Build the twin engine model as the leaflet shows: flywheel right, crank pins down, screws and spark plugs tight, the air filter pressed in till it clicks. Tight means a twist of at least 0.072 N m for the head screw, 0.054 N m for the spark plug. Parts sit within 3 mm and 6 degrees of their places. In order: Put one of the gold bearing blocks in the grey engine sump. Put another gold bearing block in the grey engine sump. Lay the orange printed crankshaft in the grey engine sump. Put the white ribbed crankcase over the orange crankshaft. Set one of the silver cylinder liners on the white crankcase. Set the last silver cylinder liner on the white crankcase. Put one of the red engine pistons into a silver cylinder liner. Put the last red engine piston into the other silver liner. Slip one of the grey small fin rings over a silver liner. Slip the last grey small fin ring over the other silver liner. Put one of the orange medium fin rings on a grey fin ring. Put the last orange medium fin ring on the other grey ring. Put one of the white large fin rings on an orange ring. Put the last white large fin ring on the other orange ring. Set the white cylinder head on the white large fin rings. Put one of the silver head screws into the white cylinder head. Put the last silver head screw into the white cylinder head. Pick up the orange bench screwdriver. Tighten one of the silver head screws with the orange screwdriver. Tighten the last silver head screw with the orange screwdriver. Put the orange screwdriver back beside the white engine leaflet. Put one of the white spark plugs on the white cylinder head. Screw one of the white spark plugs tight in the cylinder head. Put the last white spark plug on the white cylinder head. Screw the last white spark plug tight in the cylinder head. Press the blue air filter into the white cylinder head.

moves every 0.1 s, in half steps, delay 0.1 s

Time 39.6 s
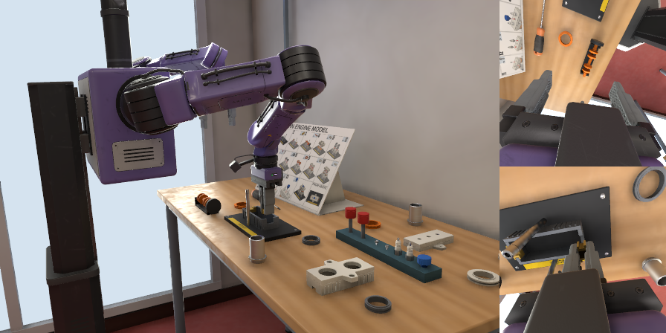C511 R508590529500600500543500410012e523498455 L470534587500600500417500444094e400485633

R531500514 B487500500
R529500514 B487500500
R526500513 B489500500
R523500512 B489500500
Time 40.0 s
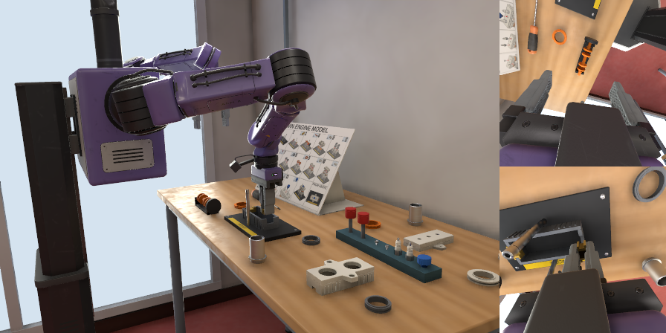C511 R508590529501600500543500410012e518499454 L465534584500600500417500444094e396485631

R520500511 B491500500
R519500510 B492500500
R516500507 B493500500
R515500505 B494500500
